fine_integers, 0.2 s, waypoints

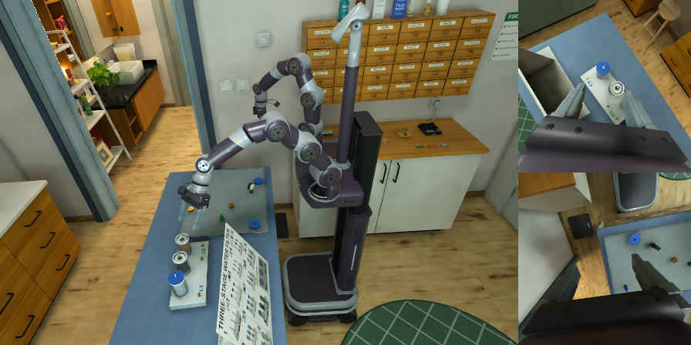R 300 -369 301, 0 0 -100, 0 100 0, 94. L 591 388 328, 36 40 -84, 75 -66 0, 68. Base. Camera 307 1186 1111, 2 -81 -59, -100 2 -6
29986,-36887,30107,1,31393,12,9400,59115,38797,32769,-25688,-11547,-7517,6750,0,0,0

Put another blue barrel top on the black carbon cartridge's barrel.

29970,-36865,30120,1,31384,17,9400,55714,34682,32685,-25271,-12299,-7268,6750,14,4,2
